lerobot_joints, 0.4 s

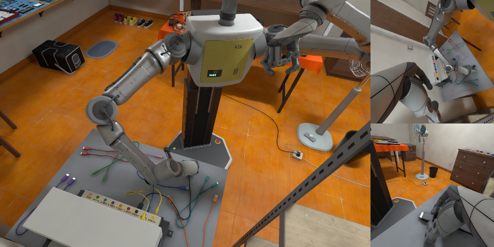R joints 54 64 -99 95 -45 43 107, 394 -213 4, -43 2 -90, 9 100 -2, 7, tips 17 34 122, 18 68 123, 7 47 80, -11 43 71. L joints 93 54 -30 134 102 -83 0, 441 31 567, 50 0 -86, 14 99 8, 17, tips 16 -27 123, 17 -74 124, 7 -47 80, -11 -43 71. Torso joints 774. Base. Camera 879 -369 923, -63 17 -76, 21 98 4
{"right_j1.pos": 54.4, "right_j2.pos": 64.1, "right_j3.pos": -99.3, "right_j4.pos": 94.8, "right_j5.pos": -45.4, "right_j6.pos": 43.4, "right_j7.pos": 107.4, "right_grip.pos": 7, "right_thumb_x.pos": 16.9, "right_thumb_y.pos": 34.1, "right_thumb_z.pos": 122.4, "right_index_x.pos": 18.3, "right_index_y.pos": 67.8, "right_index_z.pos": 123.4, "right_middle_x.pos": 6.9, "right_middle_y.pos": 47.1, "right_middle_z.pos": 80.2, "right_ring_x.pos": -10.8, "right_ring_y.pos": 43.5, "right_ring_z.pos": 71.5, "left_j1.pos": 92.8, "left_j2.pos": 54.3, "left_j3.pos": -30.3, "left_j4.pos": 134.4, "left_j5.pos": 102.5, "left_j6.pos": -83.2, "left_j7.pos": 0.0, "left_grip.pos": 16, "left_thumb_x.pos": 15.8, "left_thumb_y.pos": -27.4, "left_thumb_z.pos": 122.6, "left_index_x.pos": 17.4, "left_index_y.pos": -74.2, "left_index_z.pos": 123.8, "left_middle_x.pos": 6.8, "left_middle_y.pos": -47.2, "left_middle_z.pos": 80.1, "left_ring_x.pos": -10.6, "left_ring_y.pos": -43.3, "left_ring_z.pos": 71.3, "t1.pos": 773.6, "forward.pos": 0.0, "left.pos": 0.0, "turn_left.pos": 0.0}

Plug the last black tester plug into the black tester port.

{"right_j1.pos": 54.3, "right_j2.pos": 64.0, "right_j3.pos": -99.4, "right_j4.pos": 94.5, "right_j5.pos": -45.5, "right_j6.pos": 43.3, "right_j7.pos": 107.4, "right_grip.pos": 0, "right_thumb_x.pos": 19.1, "right_thumb_y.pos": 53.3, "right_thumb_z.pos": 114.2, "right_index_x.pos": 22.3, "right_index_y.pos": 49.1, "right_index_z.pos": 114.1, "right_middle_x.pos": 6.9, "right_middle_y.pos": 47.1, "right_middle_z.pos": 76.6, "right_ring_x.pos": -10.8, "right_ring_y.pos": 43.5, "right_ring_z.pos": 68.5, "left_j1.pos": 92.8, "left_j2.pos": 54.3, "left_j3.pos": -30.3, "left_j4.pos": 134.3, "left_j5.pos": 102.5, "left_j6.pos": -83.2, "left_j7.pos": -0.1, "left_grip.pos": 17, "left_thumb_x.pos": 15.7, "left_thumb_y.pos": -27.6, "left_thumb_z.pos": 122.6, "left_index_x.pos": 17.3, "left_index_y.pos": -74.1, "left_index_z.pos": 123.8, "left_middle_x.pos": 6.8, "left_middle_y.pos": -47.3, "left_middle_z.pos": 80.2, "left_ring_x.pos": -10.7, "left_ring_y.pos": -43.5, "left_ring_z.pos": 70.8, "t1.pos": 773.4, "forward.pos": -0.1, "left.pos": 0.0, "turn_left.pos": 0.0}
